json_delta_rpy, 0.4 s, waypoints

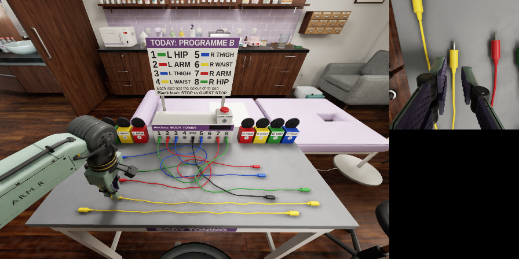R 486 263 63, 2 17 -98, 99 -11 0, 18. Base. Head 0 39. Camera 242 0 511, 78 0 -63, 0 -100 0

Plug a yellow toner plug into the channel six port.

{"arm": {"position": {"x": -0.1, "y": 0.6, "z": -40.9}, "rotation": {"roll": -0.1, "pitch": 0.1, "yaw": -0.9}}}
